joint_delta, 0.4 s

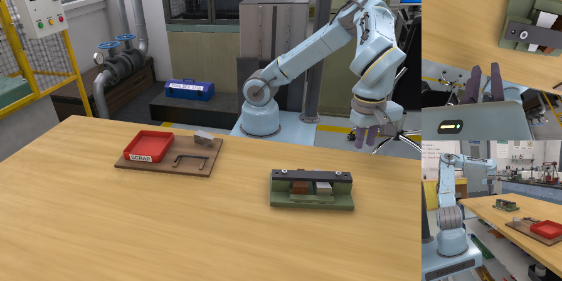R joints -83 47 -79 91 18 98 115, 459 322 130, 0 2 -100, 55 -83 -2, 19. Torso joints 364. Camera 1150 225 549, -78 -32 -53, -34 94 -7

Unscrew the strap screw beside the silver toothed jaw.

R606533509463513514520500
